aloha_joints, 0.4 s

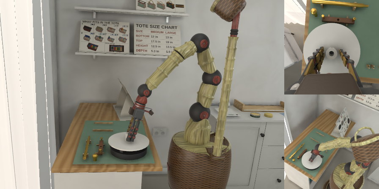R joints -10 -14 31 121 -1 26 1, 462 74 111, 27 4 -96, 16 -99 0, 58. Torso joints 107. Camera 538 1411 714, -10 -96 -26, -99 9 5
[-0.171, -0.246, 0.544, 2.105, -0.014, 0.460, 0.026, 0.44, 0.107]

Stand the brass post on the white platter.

[-0.151, -0.273, 0.481, 2.071, 0.030, 0.579, -0.074, 0.24, 0.107]
